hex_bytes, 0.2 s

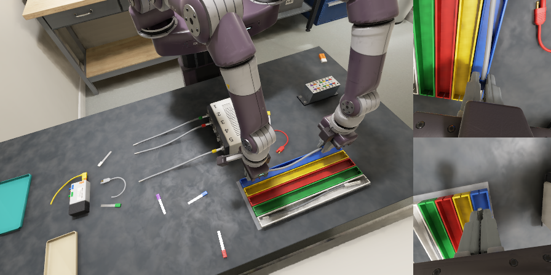R 82 639 264, 1 100 0, -33 0 95, 6. L 342 645 357, 0 100 1, -34 -1 94, 10. Base. Camera 715, -8 84 54, 100 9 0

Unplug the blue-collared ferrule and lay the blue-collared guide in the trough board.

7927FA8C1800800800FF57A37E589C800800800FFF800800800
